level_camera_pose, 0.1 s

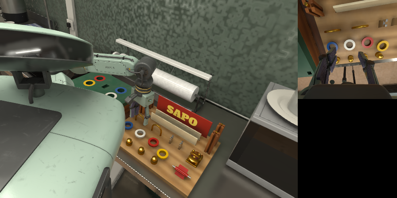R 22 572 637, 0 100 1, 70 1 -72, 63. Base. Camera 704, 6 59 80, 99 -11 0
R505643409500600501570501428063 B500500500

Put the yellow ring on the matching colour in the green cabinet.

R515643399501600500566499425063
